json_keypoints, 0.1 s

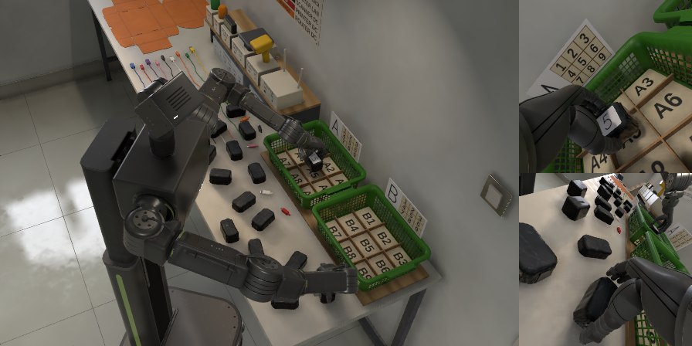R 523 4 843, 0 -1 -100, -45 89 0, 81, tips 13 -12 102, 17 91 103, 3 91 105, -10 92 101, -23 88 85. L 401 485 894, 2 6 -100, -78 -63 -5, 41, tips 12 -10 104, 17 -64 105, 3 -64 105, -10 -65 102, -23 -63 92. Base. Camera 543 -971 2370, -16 66 -73, 97 25 1
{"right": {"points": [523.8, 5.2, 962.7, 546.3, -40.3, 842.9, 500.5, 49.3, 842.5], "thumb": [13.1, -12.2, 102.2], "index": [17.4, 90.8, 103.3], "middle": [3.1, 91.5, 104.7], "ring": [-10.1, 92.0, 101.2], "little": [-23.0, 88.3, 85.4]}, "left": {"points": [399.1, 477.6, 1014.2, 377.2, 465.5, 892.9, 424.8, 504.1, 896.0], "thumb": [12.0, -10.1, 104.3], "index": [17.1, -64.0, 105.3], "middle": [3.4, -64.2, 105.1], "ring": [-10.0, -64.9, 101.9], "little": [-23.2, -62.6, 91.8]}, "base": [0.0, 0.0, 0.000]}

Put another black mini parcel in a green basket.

{"right": {"points": [522.7, 5.9, 948.9, 544.4, -37.4, 829.2, 501.2, 47.5, 828.5], "thumb": [13.1, -3.6, 104.2], "index": [17.3, 81.2, 105.4], "middle": [3.1, 80.7, 104.7], "ring": [-10.1, 81.3, 102.3], "little": [-23.0, 79.5, 90.1]}, "left": {"points": [399.1, 476.8, 980.4, 382.4, 470.3, 859.6, 418.3, 499.5, 861.9], "thumb": [12.9, -27.6, 101.8], "index": [17.6, -55.3, 104.3], "middle": [3.5, -58.2, 103.6], "ring": [-10.6, -63.2, 102.0], "little": [-23.0, -62.4, 91.8]}, "base": [0.0, -0.1, 0.000]}
